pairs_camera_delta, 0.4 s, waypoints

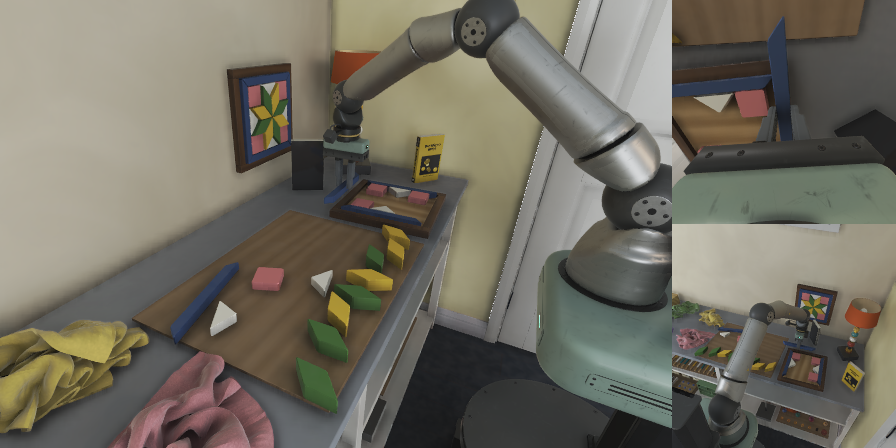R 23 -112 1018, -4 89 46, -91 -22 35, 19. Base. Camera 446, 3 -89 -46

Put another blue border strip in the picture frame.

position x=+39 y=-9 z=+51 rotation rx=-0.3 ry=-0.3 rz=-0.6 grip=-6 | base forward=+0 left=+0 turn_left=+0.0
